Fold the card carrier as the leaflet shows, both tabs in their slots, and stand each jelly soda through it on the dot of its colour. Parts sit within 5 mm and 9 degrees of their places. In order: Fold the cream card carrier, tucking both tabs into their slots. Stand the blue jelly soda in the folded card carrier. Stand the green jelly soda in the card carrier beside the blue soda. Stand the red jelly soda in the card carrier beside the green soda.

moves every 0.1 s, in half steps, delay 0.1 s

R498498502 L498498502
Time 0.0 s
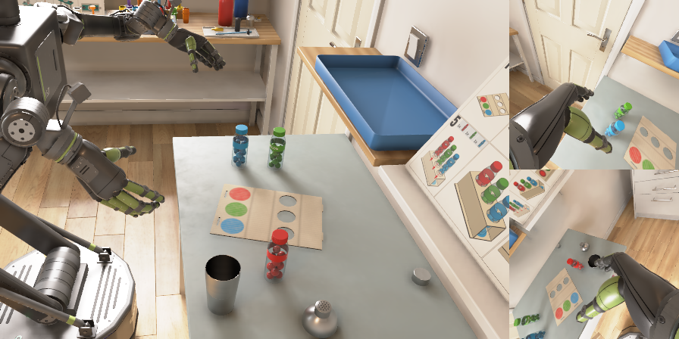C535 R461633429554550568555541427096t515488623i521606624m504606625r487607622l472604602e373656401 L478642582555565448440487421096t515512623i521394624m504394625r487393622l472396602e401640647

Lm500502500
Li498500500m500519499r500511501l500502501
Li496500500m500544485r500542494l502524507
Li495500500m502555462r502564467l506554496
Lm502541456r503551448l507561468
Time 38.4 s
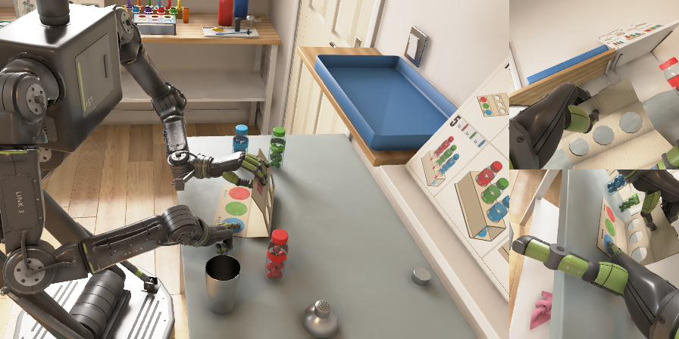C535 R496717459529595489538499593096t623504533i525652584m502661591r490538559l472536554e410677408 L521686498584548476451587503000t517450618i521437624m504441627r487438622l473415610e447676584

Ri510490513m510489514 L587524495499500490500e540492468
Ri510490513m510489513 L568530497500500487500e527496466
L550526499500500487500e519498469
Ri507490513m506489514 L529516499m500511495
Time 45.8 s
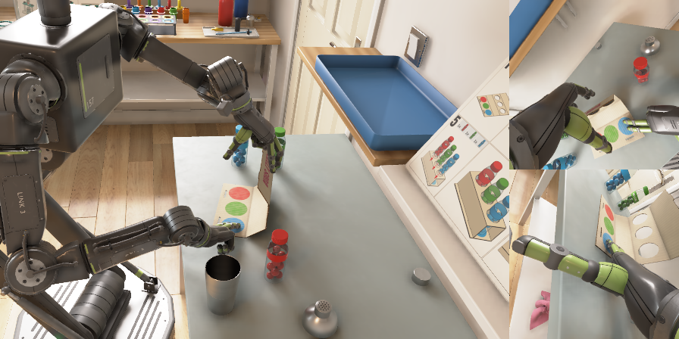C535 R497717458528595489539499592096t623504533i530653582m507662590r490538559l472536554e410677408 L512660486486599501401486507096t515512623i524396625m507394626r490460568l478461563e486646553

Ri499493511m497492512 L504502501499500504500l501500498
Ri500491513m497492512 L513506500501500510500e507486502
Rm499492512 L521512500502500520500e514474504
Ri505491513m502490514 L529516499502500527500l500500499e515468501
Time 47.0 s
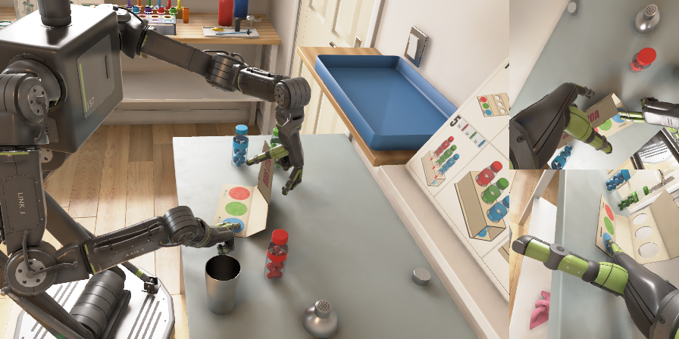C535 R497717458528595489539499592096t623504533i531653582m507662589r490538559l472536554e410677408 L524669485439579505421439506096t515512623i524394624m507394626r490460566l479461560e492630546

Ri499494511m498490514 L478536505500498515500e499506503
Ri498493512m496490514 L474536504501500508500e497512511
Ri498492513m497490514 L475532506e497520516
Ri501492514 L478526505
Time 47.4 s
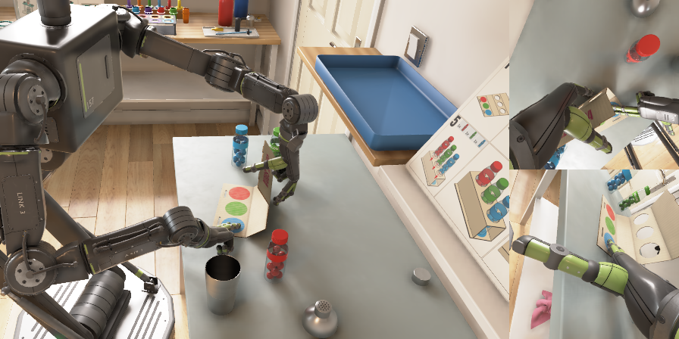C535 R497718458528595489538499592096t623504533i527654581m503663588r490538559l472536554e410677408 L520677485429571505429429505096t515512623i524394624m507394626r490460566l479461560e491630545

Ri504491514m502490514 L484518503
Ri508491514m506490514 L492510502
Ri510491514m509490514 L497504503
Ri510491514m511489514
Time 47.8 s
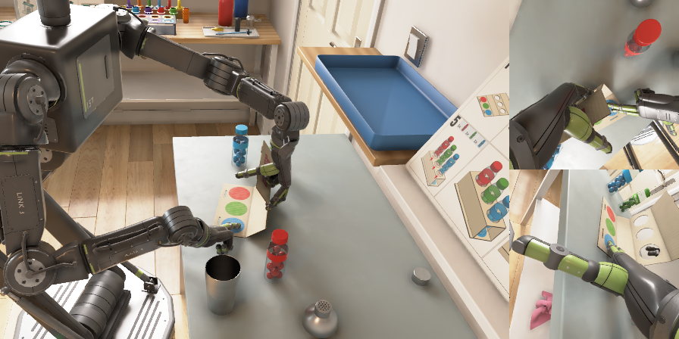C535 R497717458528595490537499593096t623504533i525653583m502662590r490538559l472536554e410677408 L517681485429571505429429505096t515512623i524394624m507394626r490460566l479461560e491633548

Ri510490513m511489514
Ri509490513
Rm507489514
Ri505491513m503489514
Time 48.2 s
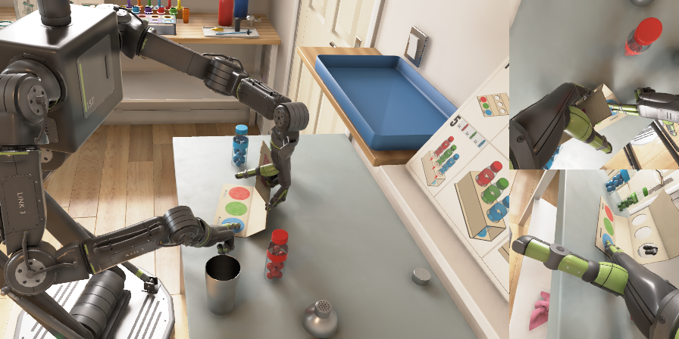C535 R497717458528595490539498592096t623504533i530651585m507661592r490538559l472536554e410677408 L517681486429571505430429505096t515512623i524394624m507394626r490460566l479461560e491634548

Ri502491513m500489514
Ri500491513m498489514 L498498501
Ri499491513m496489514
Ri499491513m497489514
Ri501491513m498489514
Ri504491513m501489514
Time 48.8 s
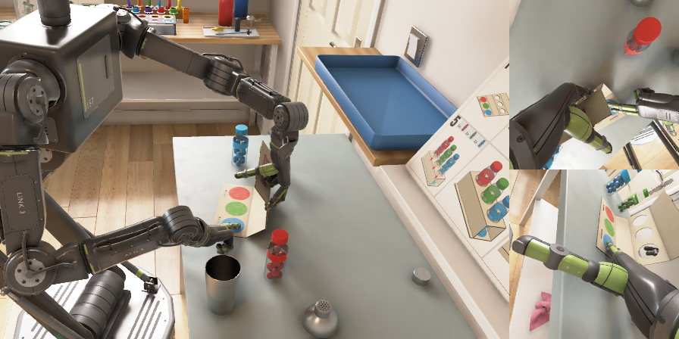C535 R497717459529595490538498593096t623504533i526652585m502661592r490538559l473536554e410677408 L516681485429571505430429505096t515512623i524394624m507394626r490460566l479461560e491634548

Ri507490513m504489514 L490496503t500495501i500505501m500504499
Ri510490513m507489514 L472492505e504494524
Rm509489514 L459490505t500495501i500506501m500505500e504490532
Ri510490513m510489514 L459492505t500493500i500501500m500506500e505486530
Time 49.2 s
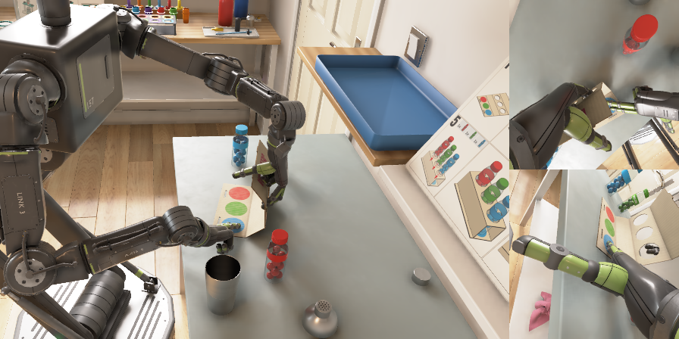C535 R497717459529595490537498593096t623504533i526652585m503661592r490538559l472536554e410677408 L514681486429571505429429505095t515508624i524398625m507398625r490460566l479461560e491633550

Ri509490513m509489514 L458496505499500498500i500499500m500506500e503492528
Rm507489514 L455502504498500494500t500495500m500505500e499504530
Ri505490513m505489514 L453510505499500490500t500494500m500506500
Ri503491513m502489514 L451516505499500490500t500493500m500506500
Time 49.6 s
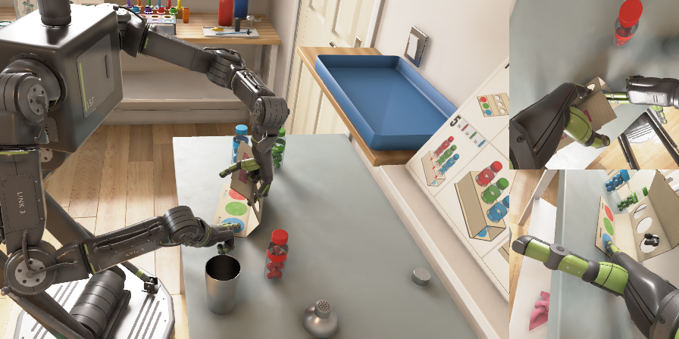C535 R497717458529595490538498592096t623504533i530652584m507661591r490538559l472536554e410677408 L506680486431572505428431505086t515502624i524398625m507403625r490460566l479461560e491632557

Ri500491513m499489514 L453518505499500490500t500494500m500505500
Ri498491513m497489514 L458522505499500490500t500494500m500505500
Ri498491513m497489514 L459526505498500488500t500494500m500505500
Rm498489514 L461532504501500489500t500495500m500505500
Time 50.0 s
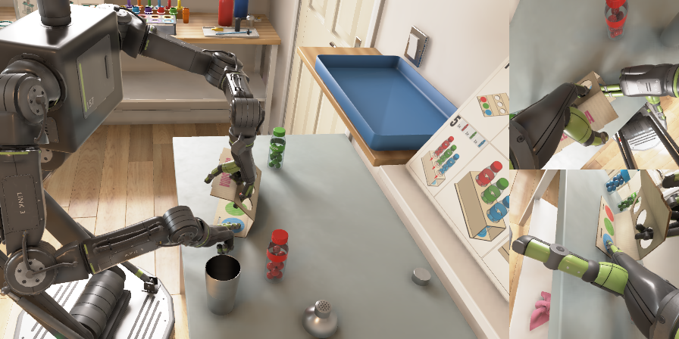C535 R497717459528595490538498592096t623504533i527652584m504661591r490538559l472536554e410677408 L495684487438578504422438506075t515494624i523397625m506411625r490460566l479461560e490636562

Ri502491513m501489514 L473528502499500490500t500495500m500505500
Ri506490513m504489514 L489516499499502490500t500496500m500505500
Ri509490513m507489514 L500508500499502492500t500496500m500505500
Ri510490513m510489514 L503504501499500492500t500497500m500505500
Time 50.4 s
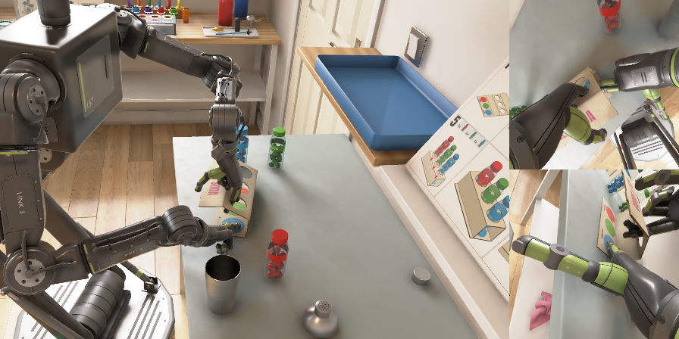C535 R497717459529595490537499593096t623504533i525652584m501661592r490538559l472536554e410677408 L489690488445583504417445506066t515488624i523397625m506417625r490460566l479461560e488639564

Ri510490513m511489514 L503504501499500492500t500497500m500505500
Ri510490513m510489513 L503504501499500492500t500497500m500505500
Ri508490513 L504506501499500490500m500505500
Ri506490513m506489514 L503508501498500488500t500497500m500499500
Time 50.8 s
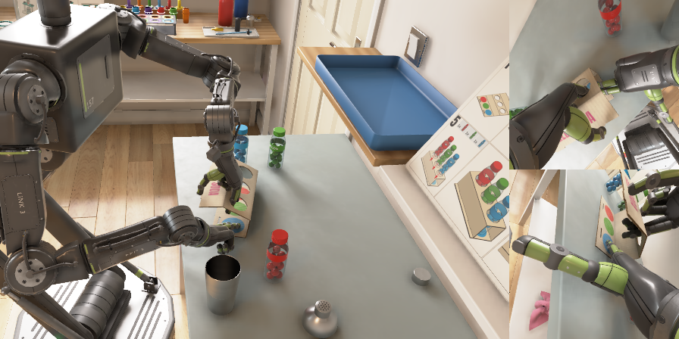C535 R497717458529595490538498592096t623504533i530652584m507661591r490538559l472536554e410677408 L490691488450587504414450506059t515485624i523398625m506423625r490460566l479461560e488639564

Ri503490513m503489514 L501510502500500485500t500502500m500498500
Ri501491513m500489514 L501510502499500484500t500498500i500503501m500502500r500500499
Ri499491513m498489514 L503512501499500484500t501490499i500508502m500508499r500500497l500500498
Ri498491513m497489514 L503512501498500482500t501481497i500511502m500511498l501500497
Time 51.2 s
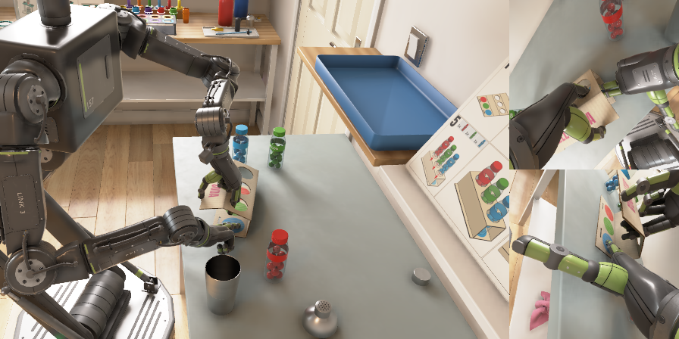C535 R497717458528595490539498592096t623504533i529652584m506661591r490538559l472536554e410677408 L490693488460592503409460507058t515484624i524399625m506423625r490460566l479461560e488640565

Ri499491513m498489514 L504512501498500482500t501485497i500508501m500507498r500500497
Ri501491513 L504512501498500482500t500488497i500508500m499508498r500500497l501499497e498502501
Ri504491513m503489514 L504510501498500482500t500492498i500507499m499508498r500500497
Ri508490513m506489514 L504510501498500480500t500492498i500506499m499508498r500500497l500500498
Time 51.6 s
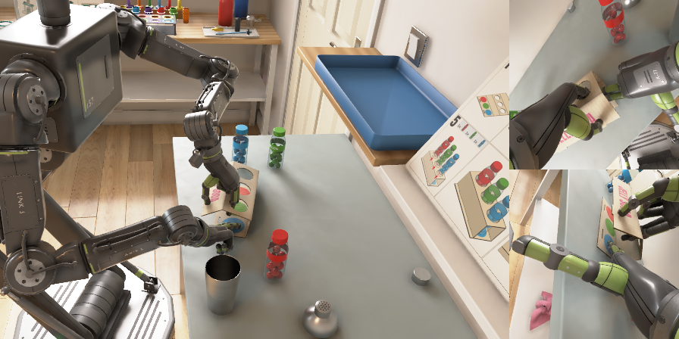C535 R496717459529595490537499593096t623504533i525652584m501661591r490538559l472536554e410677408 L491696488473596502404473507033t516469622i523410627m506433623r490460562l479461556e487641565

Ri510490513m509489514 L504510501497498478500t501491498i500505499m500508499r500499497l500500498
Ri510490513m511489514 L504510501498498475500t501490498i500505500m500508499l500500498
Ri510490513m511489513 L504508501498500473500t501489497i500505499m500507499r500499497l500499498
L506508500498500473500t501488497i500506499m500508498l500499498
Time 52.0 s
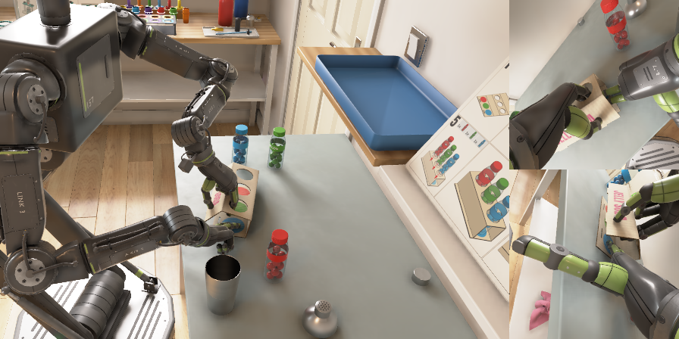C535 R497717459529595490538499592096t623504533i528652584m505661591r490538559l472536554e410677408 L493698487489599501401489507022t516466622i523418626m506439623r490459559l479460553e486643564

Ri507490513m507489514 L506506500498500473500t501487497i500505499m500509498r500499498e499504492
Ri504490513m504489514 L504506501498500473500t501486496i500504499m499509498l500499499
Ri502491513m501489514 L503504501496498476500t500486496i500504499m499509498r500499499
Ri500491513m499489514 L503504501496498476500t501486495i500504499m499509497r499498499
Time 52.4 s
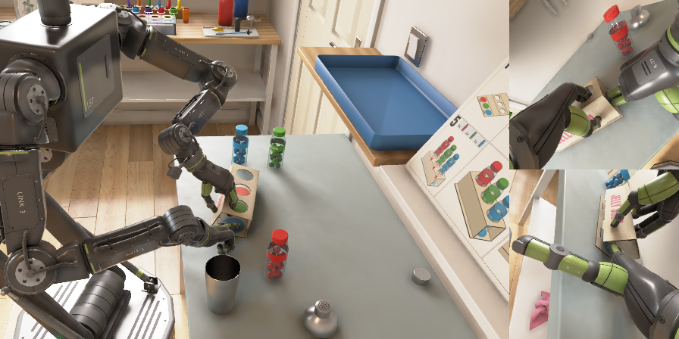C535 R497717458528595490539499592096t623504533i530652583m507661591r490538559l473536554e410677408 L495700487508600500401508508014t516462622i523425625m506443623r490459556l478459551e486644563

Ri498491513m497489514 L503502501498500482500t501486495m499510497
Ri498491513m497489514 Lt501485495i500502500m499510497
Ri500491513 L501498502499498496500i500502500
Ri503491513m502489514 Lt502484495m500510496
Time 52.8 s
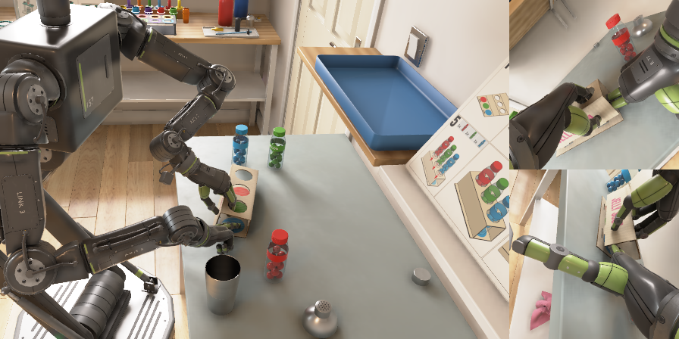C535 R497717459528595490538499593096t623504533i526653583m502661590r490538559l472536554e410677408 L495701487519598499402519508009t515461622i523428624m506445624r490457556l478458551e485646562

Ri506490513m505489514 L503498503t502484494i500502500m500510496
Ri509490513m507489514 Lt502483494m500511496
Ri510490513m509489514 L503500503499498496500
Ri510490513m510489513 L503502503499498492500
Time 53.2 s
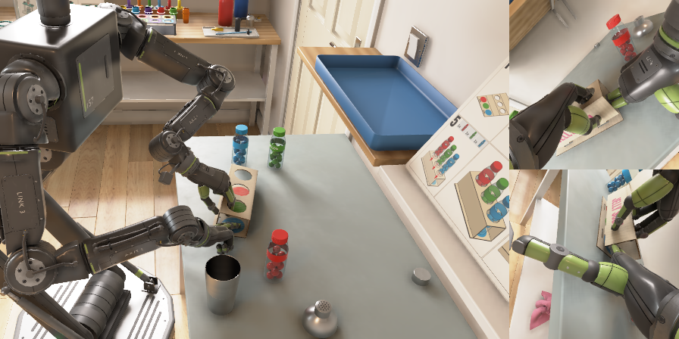C535 R497717458528595489538499593096t623504533i526652583m503661590r490538559l472536554e410677408 L495701487520598498402520508007t515460623i523431624m507446624r490457556l478458551e485646562

Ri509490513 L501506504501500489500
Rm506490513 L499510503500500485500
Ri506490513m504492512 L499508503498498486500
Ri503491513m501493511 L499506503499498490500
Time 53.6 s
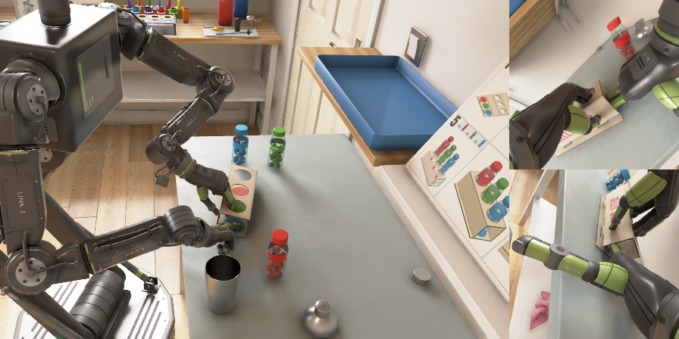C535 R497717458528595489539499592096t623504533i530652583m507661590r490538559l472536554e410677408 L495702487527596498404527508006t515460623i523431624m508446625r490457556l478458551e484648560

Ri501491513m499491512 L501502502500500494500
Ri500491513m497490514
Ri500491513m496490514
Ri501491513 L503500503
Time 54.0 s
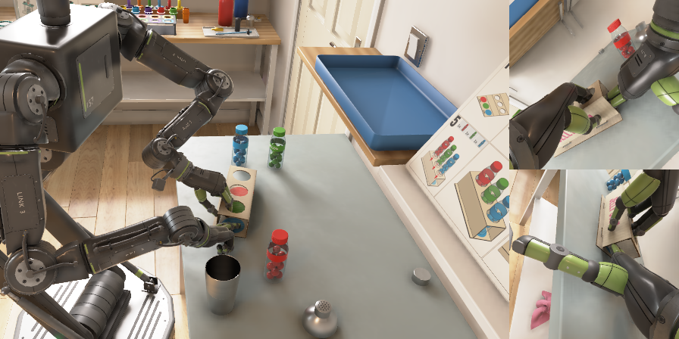C535 R497718458528595489539499592096t623504533i528653582m504662589r490538559l472536554e410677408 L495702487531595498405531508006t515460623i523431624m508446625r490457556l478458551e484649560

Ri503491513 L503500503499498498500t503484494m498511494
Ri505491513m501490514 L503502503e503498495
Ri508490513m504490514 L503504501
Ri510490513m506490514 L503504501499500498500
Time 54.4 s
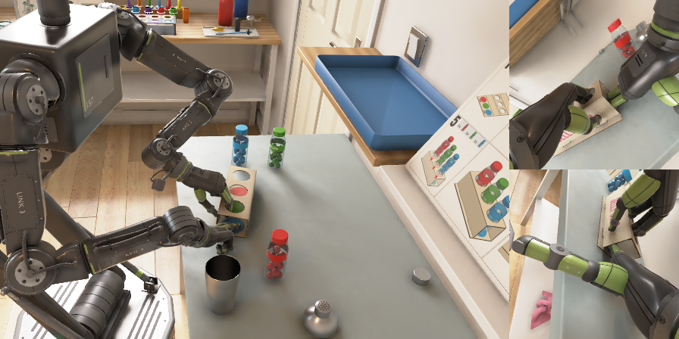C535 R497718458528595489538499593096t623504533i525653582m502662589r490538559l472536554e410677408 L494703487531595498405531507006t516460623i523431624m508447625r490457556l478458551e484649559

Rm508490514 L504506501
Ri510491512m508490514
L505504503
Ri508492512m505490514 L505506503
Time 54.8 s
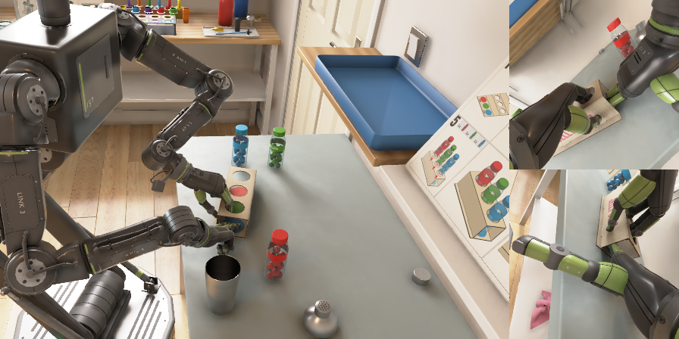C535 R497717458528595489539499592096t623504533i529653582m506663589r490538559l473536554e410677408 L495703487532595498405532507006t516460623i523431624m508447625r490457556l478458551e484649559

Ri506492511m502490514 L504508501
Ri504492512m500490514 L503510501
Ri502491513m498490514 L503512501
Ri501491513m497490514 L503510501
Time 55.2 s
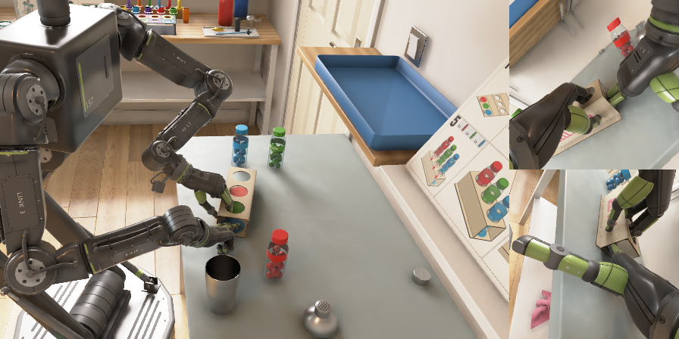C535 R497717458528595489539499592096t623504533i529653582m506663589r490538559l472536554e410677408 L495704487532595498406532507006t516460623i523431624m508447625r490457556l478458551e484649559

Ri501491513m497490514 L503504501
L503500501
Ri504491513m499490514 L503496501
Ri505491513m500490514
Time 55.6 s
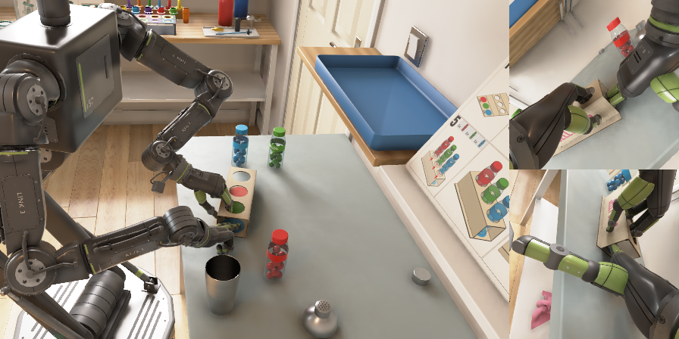C535 R497718458528596489538499592096t623504533i526653582m503663589r490538559l472536554e410677408 L495704487532595498406532508006t516460623i523431624m508446625r490457556l478458551e484649559

Ri507490513m502490514 L503496501t504485494m497512494
Ri508490513m503490514
Ri509490513m504490514
Ri510490513m504490514 Lt503486495m498510495
Ri509491512 Lt501494498m500504498
Ri508491512m502490514 Lt500501500i500499500m501499500
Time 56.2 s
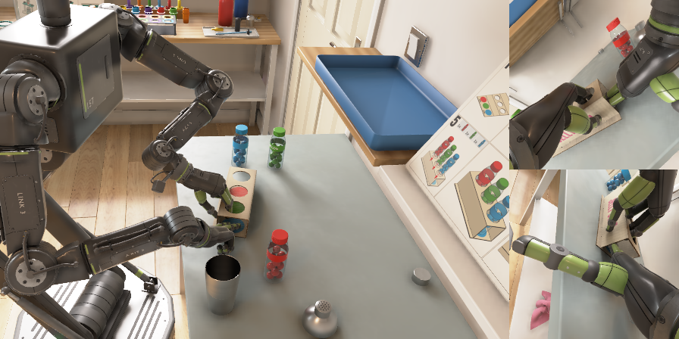C535 R497717458528595489539499592096t623504533i529653582m506663589r490538559l472536554e410677408 L495704487531595498405531508007t515461623i523431624m506446625r490457556l478458551e484649559

Ri506492512m501490514 Lt501503500i500497500m501497500
Ri505492512m500490514 Lt501504500i500495500m500495500
Ri504492512m499490514 Lt500518500i500485501m501478500r500502504l501502502
Ri503491513m498490514 Lt500527500i500482501m499479500r500501503l501503503
Ri502491513m498490514 Lt499520500i500489501m499481500r500502507l501502505
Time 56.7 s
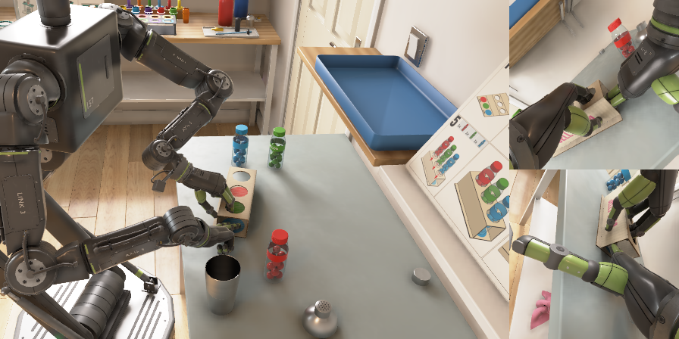C535 R497717458528595489539499592096t623504533i529653582m505662589r490538559l472536554e410677408 L495703487532595498406532507015t516465624i523427624m507442625r490457556l478458551e484649559

Rm498490514 Lt500509500i500499500r500500504
Li500506500r500500504l500500503
Ri505491513m500490514 Li500506500m500499500r500500502
Ri506491513m501490514 Lr500500502l500500502
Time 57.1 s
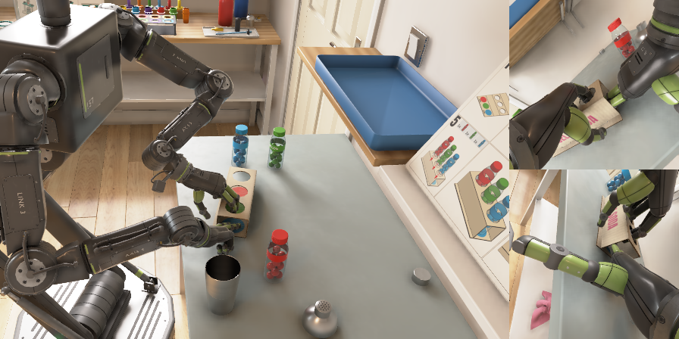C535 R497718458528596489538499593096t623504533i527653582m503662589r490538559l472536554e410677408 L495703487532595498406532507054t515487624i523416625m506420625r490459563l479461557e484649559

Ri507490513m502490514 L501500502r500500502
Ri508490513m503490514 L501502502l501500502
Ri509490513m503490514 L503502501r500501501
Rm503490514 L503500501r500501501
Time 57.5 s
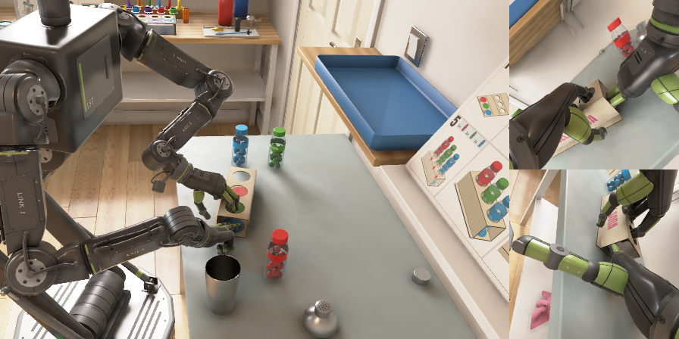C535 R497718458528595489538499592096t623504533i528653582m505662589r490538559l472536554e410677408 L495703487532595498406532507052t515487624i523419626m506420625r490459565l479461559e484649559

Ri508491513 L504500501
L507500502r500501501
Ri506491513m501490514 L507498502
Ri505491513 L507498502r500500502
Ri504491513m500490514 L506496500
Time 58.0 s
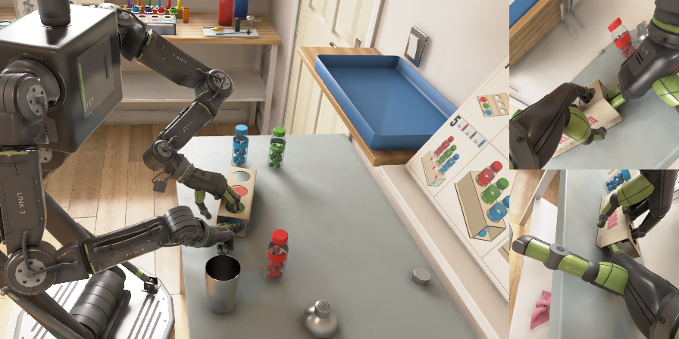C535 R497717458528595489539499592096t623504533i529653582m505662589r490538559l472536554e410677408 L496703487532595498406532507052t515487624i523419626m506420625r490460565l479461559e484649560

R491524497m499490514 L504492501
R491520497i503491513 L501486502
R491512499 L497478503r500500499e506486498
R492504501i504491513 L494470502
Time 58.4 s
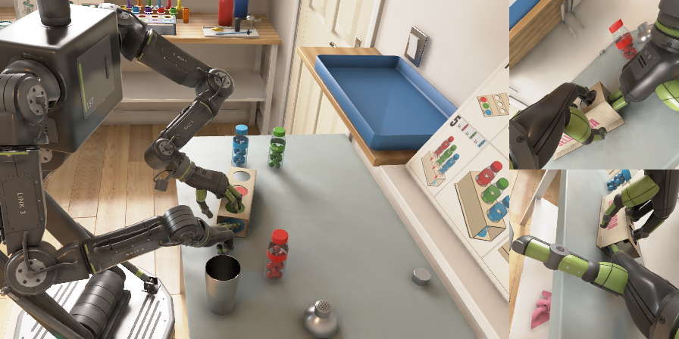C535 R497717458528595489538500592096t623504533i528653582m504662590r490538559l472536554e410677408 L496702487532595498406532507052t515487624i523419626m506420625r490460567l479461560e484648560

R492494502i505490513m501490514 L492460502498500501500
R494486502i505490513m502489514 L491454505496500501500
R496482501i505490512m503489513 L494446508490500503500t499500500
R497480497i503492509m503488513 L500442515483502507500i500501500e509472541
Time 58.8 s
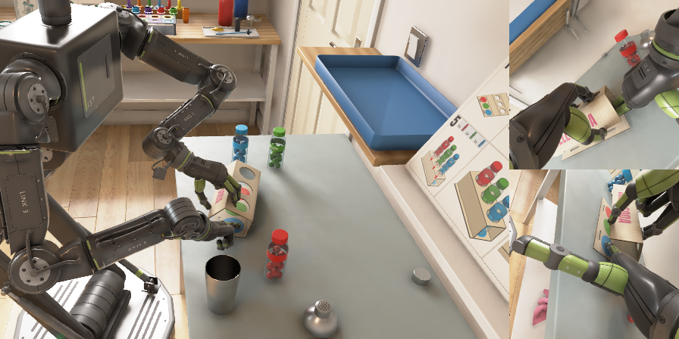C535 R496714459526596486538503592096t623504533i529648590m504657597r490538559l472536554e412677409 L495694487531595496405531507054t516488624i523419626m507419625r490460566l479461560e486645561

R496482487i499494508m501488512 L511442522472502511500e506466570
R496482476i494496505m500488512 L520442529463502514500t500496500
R496476468i492498504m498495505 L524446534457504518500t500490500i500504500m499505499r500500498l500500499
R495472459i496502498m496504496 L526448534456504519500t500491499i500504499m500505499r500500497l500500498
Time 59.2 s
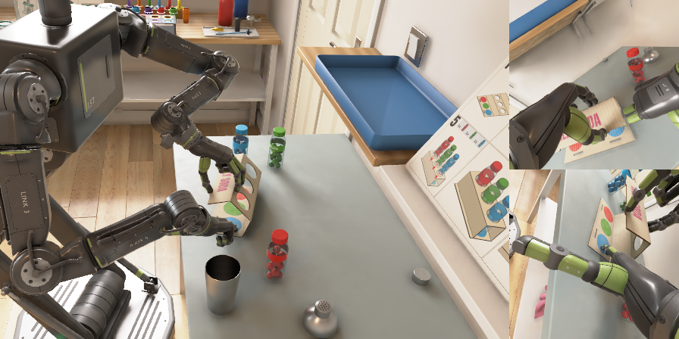C535 R496710457525595483538507592096t623504533i529640600m506646610r490538559l472536554e413676407 L497682490523595477403524503054t515487624i523419626m507419625r490460566l479461560e486639574

R495464459503504501500i500503497m498508492 L526448534456504519500t500502500i500499500m500500501r500500501l500500501
R494454462507510502500i502504495m500508492 L524450534456506520500i500498500m500498500r500500501l500500501e451464602
R494466475 L514464525469504514500e464472570
R495486491i501504495 Lm500499500
